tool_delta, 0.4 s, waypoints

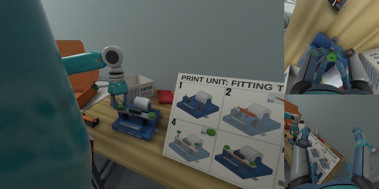R 385 -87 -18, -21 7 97, 92 36 18, 126, tips 0 -73 123, 72 0 123, 0 72 123, -72 0 123. L -99 246 361, 0 100 0, -88 0 47, 20, tips 0 16 122, 16 0 121, 0 -17 122, -17 0 122. Base. Head 54 27. Camera 334, 0 46 89, 100 0 0

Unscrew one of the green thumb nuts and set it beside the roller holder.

R501499501 L500501500500500537509t500506500i506500500m500495500r494500500 B499500501 E499499
